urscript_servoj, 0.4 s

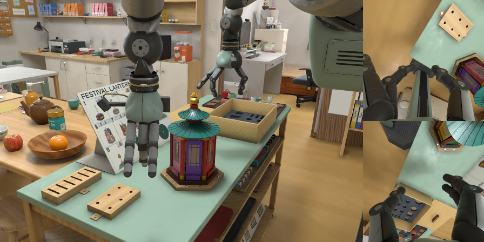R joints 118 47 -122 129 -69 8 136, 412 -222 1057, -1 0 -100, 85 53 -1, 79, tips 0 -49 145, 23 49 147, 0 48 147, -23 103 129. L joints 117 58 -128 126 -70 2 -88, 419 300 1021, 0 1 -100, 47 -88 -1, 33, tips 0 26 144, 23 -103 129, 0 -24 147, -23 -103 129. Torso joints 840. Base. Camera 78 792 1310, 43 -84 -33, -89 -46 1
servoj([2.0622, 0.8136, -2.1371, 2.2559, -1.2113, 0.1449, 2.3810]) # right
rq_move(95) # right
set_thumb([0.000, -0.049, 0.145]) # right
set_index([0.023, 0.049, 0.147]) # right
set_middle([0.000, 0.048, 0.147]) # right
set_ring([-0.023, 0.103, 0.129]) # right
servoj([2.0349, 1.0053, -2.2395, 2.1936, -1.2193, 0.0373, -1.5412]) # left
rq_move(188) # left
set_thumb([0.000, 0.026, 0.144]) # left
set_index([0.023, -0.103, 0.129]) # left
set_middle([0.000, -0.024, 0.147]) # left
set_ring([-0.023, -0.103, 0.129]) # left
set_torso([0.840])
set_base([0.000, 0.000, 0.0000])

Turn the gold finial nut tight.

servoj([2.0610, 1.0332, -2.2530, 2.2606, -1.2295, 0.0397, 2.1584]) # right
rq_move(22) # right
set_thumb([0.000, -0.069, 0.146]) # right
set_index([0.023, 0.067, 0.147]) # right
set_middle([0.000, 0.067, 0.147]) # right
set_ring([-0.023, 0.102, 0.129]) # right
servoj([2.0341, 1.0042, -2.2397, 2.1913, -1.2188, 0.0373, -1.5424]) # left
set_thumb([0.000, 0.026, 0.145]) # left
set_middle([0.000, -0.025, 0.146]) # left
set_ring([-0.023, -0.102, 0.129]) # left
set_base([0.000, 0.000, -0.0004])
